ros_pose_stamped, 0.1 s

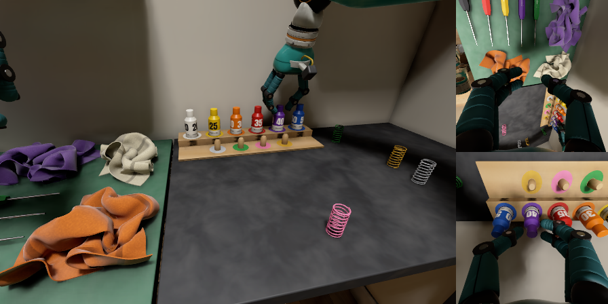R 654 -281 91, 28 0 -96, 1 100 0, 27, tips 0 -23 145, 12 22 146, -12 22 146. L 444 160 182, 34 -2 -94, 94 -6 34, 30, tips 0 24 145, 12 -24 146, -12 -23 146. Base. Head -14 29. Camera 191 -22 234, 85 -22 -48, -25 -97 0
right_pose: {position: {x: 0.6539, y: -0.2813, z: 0.0911}, orientation: {x: 0.005, y: 0.990, z: 0.000, w: 0.141}}
right_gripper: {position: 0.0272}
right_thumb: {thumb_x: 0.0000, thumb_y: -0.0226, thumb_z: 0.1452}
right_index: {index_x: 0.0115, index_y: 0.0217, index_z: 0.1463}
right_middle: {middle_x: -0.0115, middle_y: 0.0217, middle_z: 0.1462}
left_pose: {position: {x: 0.4445, y: 0.1604, z: 0.1825}, orientation: {x: 0.719, y: 0.673, z: 0.119, w: 0.126}}
left_gripper: {position: 0.0298}
left_thumb: {thumb_x: 0.0000, thumb_y: 0.0237, thumb_z: 0.1453}
left_index: {index_x: 0.0115, index_y: -0.0235, index_z: 0.1463}
left_middle: {middle_x: -0.0115, middle_y: -0.0229, middle_z: 0.1462}
base: {forward: 0.0000, left: 0.0000, turn_left: 0.000}
head: {pan: -0.248, tilt: 0.499}

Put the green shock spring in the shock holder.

right_pose: {position: {x: 0.6539, y: -0.2813, z: 0.0951}, orientation: {x: 0.005, y: 0.990, z: 0.000, w: 0.141}}
right_gripper: {position: 0.0335}
right_thumb: {thumb_x: 0.0000, thumb_y: -0.0266, thumb_z: 0.1452}
right_index: {index_x: 0.0115, index_y: 0.0246, index_z: 0.1463}
right_middle: {middle_x: -0.0115, middle_y: 0.0246, middle_z: 0.1462}
left_pose: {position: {x: 0.4446, y: 0.1602, z: 0.1826}, orientation: {x: 0.719, y: 0.673, z: 0.119, w: 0.126}}
left_gripper: {position: 0.0296}
left_thumb: {thumb_x: 0.0000, thumb_y: 0.0236, thumb_z: 0.1454}
left_index: {index_x: 0.0115, index_y: -0.0232, index_z: 0.1463}
left_middle: {middle_x: -0.0115, middle_y: -0.0228, middle_z: 0.1462}
base: {forward: 0.0001, left: -0.0001, turn_left: 0.000}
